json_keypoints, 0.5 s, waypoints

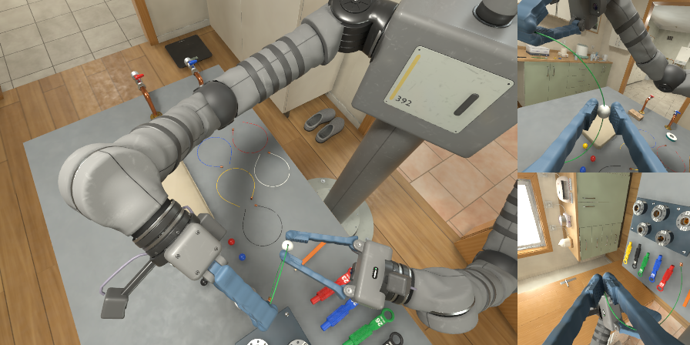R 653 -107 401, 8 84 -53, -1 -54 -84, 0. L 535 -117 316, 20 -98 -10, -98 -20 8, 19. Camera 664 -120 815, -40 -22 -89, -52 86 3
{"right": {"points": [643.5, -208.2, 465.4, 653.4, -101.9, 409.8, 653.1, -112.6, 392.9]}, "left": {"points": [511.5, 0.1, 328.2, 516.1, -120.9, 317.9, 553.7, -113.0, 314.8]}}

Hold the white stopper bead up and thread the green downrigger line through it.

{"right": {"points": [628.6, -218.1, 517.1, 639.6, -111.7, 461.8, 639.2, -122.4, 444.8]}, "left": {"points": [524.9, 2.3, 325.2, 517.1, -117.7, 308.9, 551.6, -115.9, 319.4]}}
